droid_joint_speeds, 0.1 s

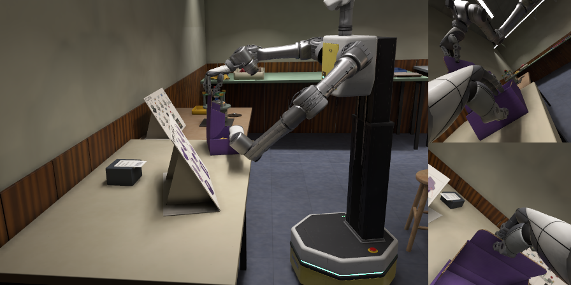R joints 80 34 -76 106 32 -85 92, 712 15 1077, 26 0 -96, 96 0 26, 0, tips 17 41 134, 25 54 136, 6 55 135, -11 55 132. L joints 53 49 -94 72 14 58 42, 599 113 851, 0 -73 -68, 0 68 -73, 39, tips 14 -23 134, 25 -77 135, 6 -80 135, -11 -79 131. Torso joints 746. Base. Camera 846 1962 1385, -7 -96 -28, -100 8 -3

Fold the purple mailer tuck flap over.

[-0.17, 0.00, -0.31, 0.24, -0.88, -0.17, 0.35, 1.00, -0.008, 0.010, -0.003, 0.000, 0.000, 0.000, 0.000, 0.000, 0.000, 0.000, 0.000, 0.000, -0.01, -0.02, -0.01, -0.04, 0.00, 0.02, 0.00, 0.76, 0.000, 0.000, 0.000, 0.000, 0.000, 0.000, 0.000, 0.000, 0.000, 0.000, 0.000, 0.000, 0.007, 0.000, 0.000, 0.00]
